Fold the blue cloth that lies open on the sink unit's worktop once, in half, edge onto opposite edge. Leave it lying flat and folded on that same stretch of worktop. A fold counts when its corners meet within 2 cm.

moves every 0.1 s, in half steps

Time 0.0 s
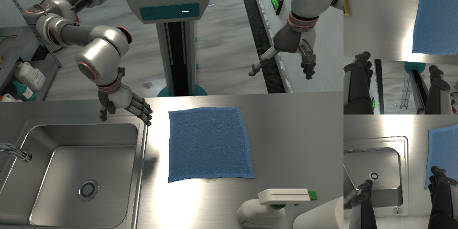C556 R449640339500600500600500498126t500425645i523574647m500574647r477574647e390592400 L566619359500600500400500502126t500576645i523426647m500426647r477426647e613576426

hold
Li500498499r500498499
Li500490495r500490495
Li500483491r500483491
Li500478487r500478487
Li500484490r500484490
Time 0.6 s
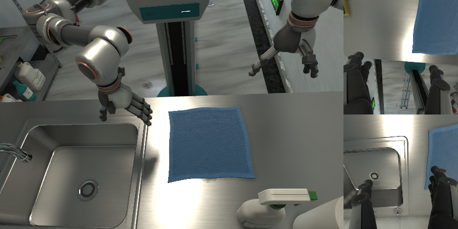C556 R449640339500600500600500498126t500425645i523574647m500574647r477574647e390592400 L566619359500600500400500502126t500576645i523412639m500426647r477412639e613576426

Li500489492r500489492
Li500493494r500493494
Li500494496r500494496
hold
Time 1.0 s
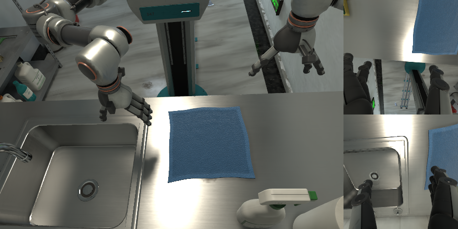C556 R449640339500600500600500498126t500425645i523574647m500574647r477574647e390592400 L566619359500600500400500502126t500576645i523400631m500426647r477400631e613576426

Ri500503499r500503499
Ri500511495r500511495
Ri500517491r500517491
Ri500520489r500520489
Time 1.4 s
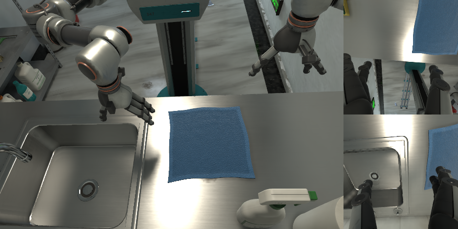C556 R449640339500600500600500498126t500425645i523585641m500574647r477585641e390592400 L566619359500600500400500502126t500576645i523398629m500426647r477398629e613576426

hold
Ri500513491r500513491
Ri500507494r500507494
hold
Ri500504496r500504496 Lm500501500
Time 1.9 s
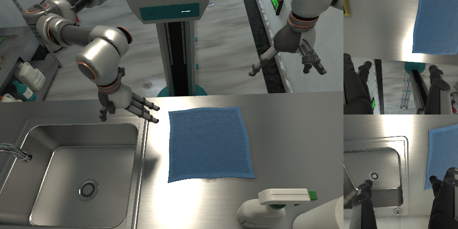C556 R449640339500600500600500498126t500424645i523599633m500574647r477599633e390592400 L566619359500600500400500502126t500576645i523398629m500426647r477398629e613576426

R504504509t500506500m500494500 L491508504t500494500m500506500
R512512525498502500500t500512500m500489500 L478522510498502500500t500488500m500512500
R519520542496504501500m500489500 L462538517494504501500m500512500
R526526558494504501500t500510499m500490499 L449550525494504501500t500490499m500511499
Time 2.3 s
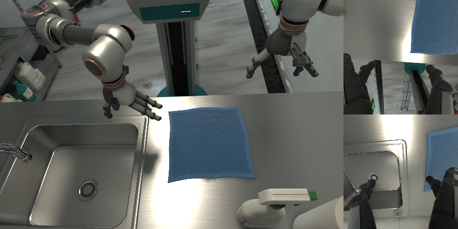C556 R451642344499600498600500496112t500434645i523599633m500564647r477599633e387594401 L561624361500600498400500504112t500566646i523398629m500437647r477398629e614577425

R532530567492504501500t500508499m500489499 L440558530494504501500t500492500m500511500
R537534574492504501500t500507500m500489500 L435566531492504501500t500493500m500511500
R537536576494506499500t500506500m500488500e487510504 L433568531491506502500t500494500m500512500
R537536576494506499500t500506500m500487500e491508502 L433568532491506502500t500494500m500512500
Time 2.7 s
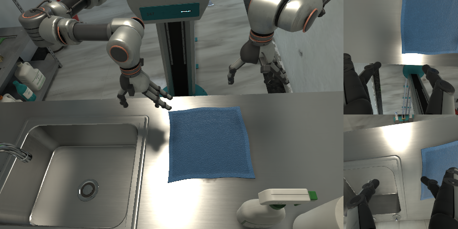C556 R459649359499600492600501492092t500441645i523599633m500552647r477599633e383596402 L547638367500600492400500507091t500558646i523398629m500449647r477398629e613581423

R537536576492504501500t500507500m500488500 L433568532491506502500t500493499m500512500
R537534576492504501500t500508500m500488500 L433568532492504501500t500492499m500512500e476510473
R536532572494504499500t500509500m500488500 L435566531494504501500t500491500m500512500e471508470
R533530565496504499500t500509500m500488500 L440558528493506503500t500491500m500512500
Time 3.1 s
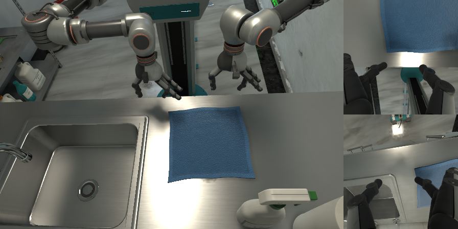C556 R467657376498599485599500489071t500449645i523599633m500538647r477599633e384599402 L533653374499599486401501511070t500551645i523398629m500463647r477398629e608583417

R527526552496504499500t500509500m500488500 L453548522t500491500m500511500
R519520538496504499500t500509500m500495500 L467536516496502501500t500491500m500505500
R512510523t500509500m500495500 L480522511t500491500m500504500
R504504509t500511500 Lt500489500m500502500
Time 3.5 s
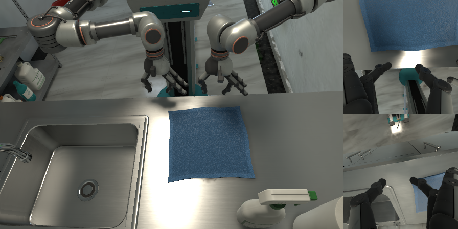C556 R471661384498598483599500486052t500458645i523599633m500528647r477599633e387602400 L525661378498598483401500513052t500541645i523398629m500472647r477398629e603586413

Rt500511500 Lt500488500
Rt500512500 Lt500492500
Rt500506499i500503497m500490498r500503497 Lt500494499i500502501m500511497r500502501
Ri500504496m500500501r500504496 Lt500497500i500500499m500501500r500500499 B504500504
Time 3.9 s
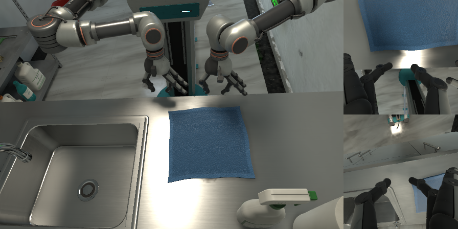C556 R472661385498599483599500486038t500469645i523599633m500525646r477599633e387602400 L525661378498598483401500513039t500532645i523398630m500475646r477398630e603586413

Rt500503499m500501500 Lt500496499i500500499m500505499r500500499 B515500518
Rt500502500i500504496r500504496 Lt500497500i500498499m500495501r500498499 B530500535
Li500499500r500499500 B540499546
B540497546
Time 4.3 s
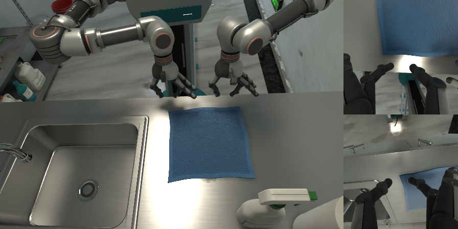C556 R482661373500598482600500495036t500472645i523598633m500525647r477598633e396602381 L536661372499598482400500504035t500528645i523397628m500476646r477397628e611586413

Li500501501r500501501 B529497534
Ri500504496r500504496 B513498515
hold
Ri500506494r500506494
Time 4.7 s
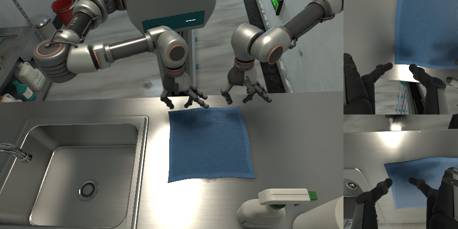C556 R489661365500599483600500502036t500472645i523598633m500526646r477598633e403602368 L543661367500599483400500498036t500528645i523398630m500474646r477398630e615586413

R500498502 Li500499499r500499499
hold
Ri500504496r500504496
hold
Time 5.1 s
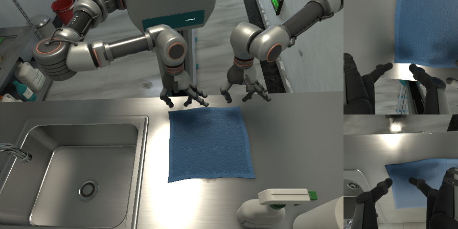C556 R489661365501599483600500502036t500472645i523599632m500526646r477599632e403602369 L543661367500599483400500498036t500528645i523399630m500474646r477399630e615586414

Ri500504496r500504496
Ri500504496r500504496
Ri500504496r500504496
R500504498 L500504498
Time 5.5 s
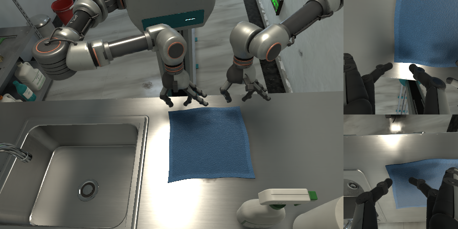C556 R489661366501599483600500502036t500472645i523599633m500526646r477599633e403602369 L543661367500598483400500498036t500528645i523399630m500474646r477399630e615586413

R494516501 L494516501
R487530504 L489530504
R485542503500498500500i500504496r500504496 L485542505
R487546504 L487546504
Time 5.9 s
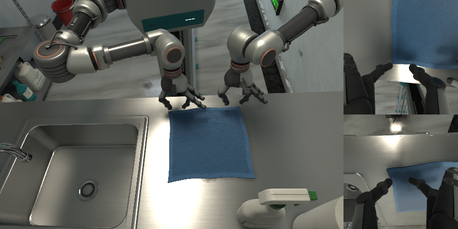C556 R487667366501599483600500502036t500472645i523598633m500526646r477598633e401605369 L541667368500598483400500498036t500528645i523399630m500474646r477399630e614588411

R492540501 L492538501
R496530501 L496530501
R500522502i500504496r500504496 L500522502
R500518500 L500518500
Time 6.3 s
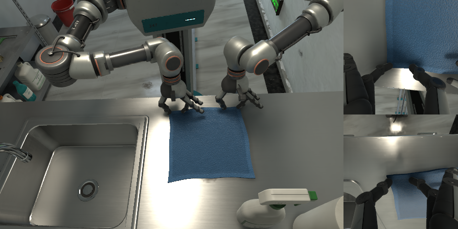C556 R486674366501599483600500502036t500472645i523598633m500526646r477598633e400610369 L539674368500598483400500498036t500528645i523399630m500474646r477399630e612592409

R500510500 L500510500
Ri500506494r500506494
Lm500500501
Rm500501501
Rt500502501i500504496m500499501r500504496 Lt500495499i500500499m500507499r500500499
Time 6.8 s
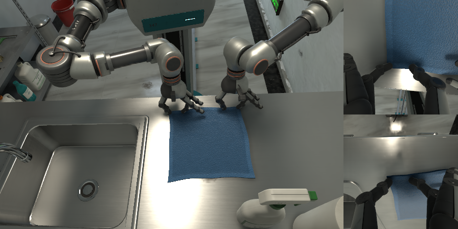C556 R486674366501598482600500502036t500472645i523599632m500526646r477599632e400610369 L539674368500598482400500498036t500528645i523399630m500474646r477399630e612592409

Rt500504500m500496500 Lt500487497i500502502m500518495r500502502
R500506498 L502506500t500479493i500505504m500530488r500505504
R500506498t500505500m500495500 L502504498t500476491i500506505m500531486r500506505
Rt500505500 L502504498t500478492i500507505m500523489r500507505
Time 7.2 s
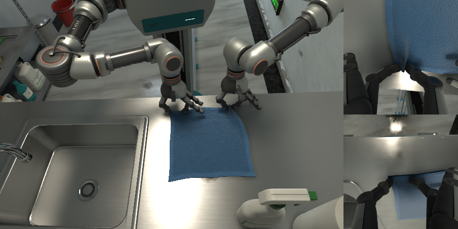C556 R486674366501598483600500502033t500475645i523598633m500525647r477598633e400610369 L539675368500598482400500498002t500516642i523404634m500496638r477404635e612593409

R500504500 L502504498t500481493i500506505m500516493r500506505
R498504500t500505500m500495500 Li500505504r500505504
Rt500505500m500499500 L504506499t500481492i500506504m500517492r500506504
R498506498 Lt500480492i500503502m500518491r500503502
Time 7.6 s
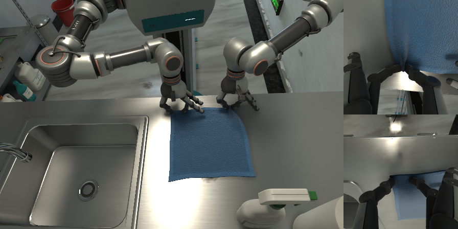C556 R486674367501598483600499502028t500479645i523598633m500525647r477598633e400610369 L539675368500598482400499498001t500515643i523410639m500496640r477410639e612593409

Rt500505500 Lt500480491m500519490r500501501
Rt500504500 Lt500479491
R500508498t500504500 L504508499
Rt500504500 Lm500520489
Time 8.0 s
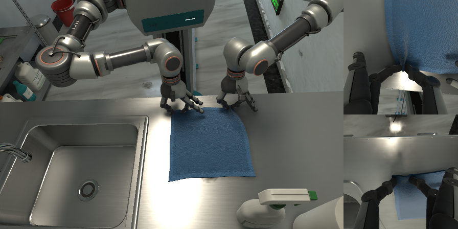C556 R486674367501598483600499502024t500484645i523598633m500526647r477598633e400610369 L539675368499598482400499498001t500515643i523414642m500496641r477412641e613593409

R500506498t500504500 Lt500479490
Rt500504501m500499500
Rt500504501
Rt500504501
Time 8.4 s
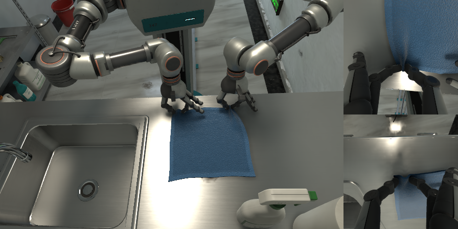C556 R486674367501598483600499502021t500488645i523598633m500526647r477598633e400610369 L539675368499598482400499498001t500515643i523414642m500496641r477411640e613593409

R500506498t500505500
Rt500505500
R500504498t500505500 L504506499
Rt500505500
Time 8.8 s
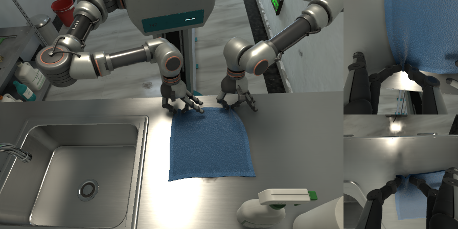C556 R486674367501598483600499502016t500493645i523598633m500527647r477598633e400610369 L539675368499598482400499498001t500515643i523414642m500496641r477411640e613593409

R500506498t500505500 L504508499
Rt500504498i500504496m500491498r500504496
Rt500511493i500501499m500477492r500501499
Rt500518488i500498501m500465484r500498501
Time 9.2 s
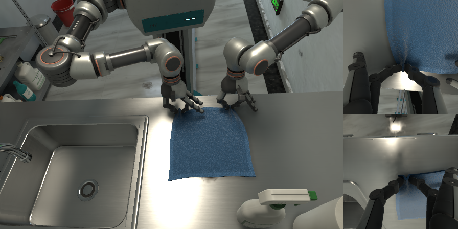C556 R486674367501598483600499502006t500499643i523598633m500523646r477598633e400611369 L539675368499598482400499498001t500515643i523414642m500496641r477411640e613593409

Rt500519488i500496503m500465483r500496503
R498504498i500495504m500468485r500495504
Ri500497502r500497502
Rt500516490i500498501r500498501
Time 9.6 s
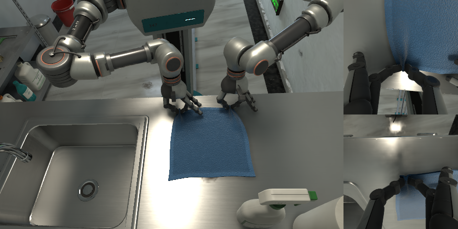C556 R486675367501598483600499503001t500501642i523591639m500520645r477591639e400611369 L539675368499598482400499498001t500515643i523414642m500496641r477411640e613593409

R498504498
R498506498i500497502r500497502
Ri500495503r500495503
hold
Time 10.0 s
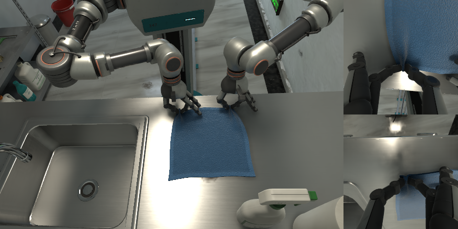C556 R486675367501598483600499503001t500501642i523587641m500520645r477587641e400611369 L539675368499598482400499498001t500515643i523414642m500496641r477411640e613593409

hold
R498486487i500497501r500497501 L504488487
R499464473 L505468472
R500446457500500502500i500497501r500497501 L502448458500498498500t500478490
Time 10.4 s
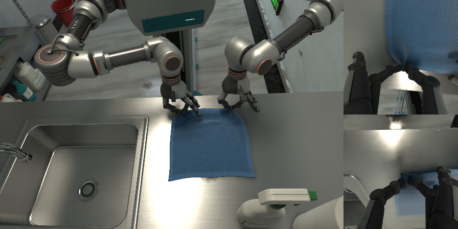C556 R486670363501599483600499503001t500501642i523583643m500520645r477583643e400609369 L539670364500599483400499498001t500515644i523414642m500496641r477411640e612591409

R500436445499500504500i500496502r500496502 L502436445m500521489
R498440433i500495502r500495502 L502442433
R500454423 L504454421500500498500t500478489m500522488
R500472413 L506472412t500477489
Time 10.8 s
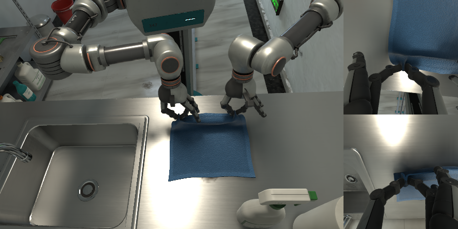C556 R487659348500599483600501503001t500501642i523578645m500519645r477578645e401602369 L539659350501599483400500497001t500515644i523414642m500496642r477411640e608588406

R501486407 L505488407m500522487e461498470
R500500411 L504502411
R499510414e523500496 L505510416
R498520420 L506520422t500476488
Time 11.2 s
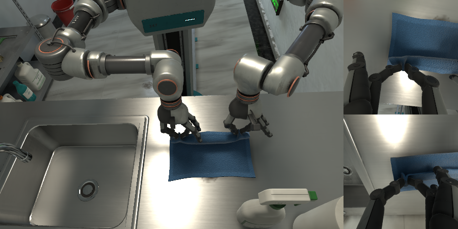C556 R487660329500599483600501503001t500501642i523577645m500520645r477577645e405602368 L540660331501599484400500497001t500515644i523414642m500496642r477411640e599590399

R499528429 L505530426
R498536435 L506536434
R498540443 L505540442
R498536455 L504538454
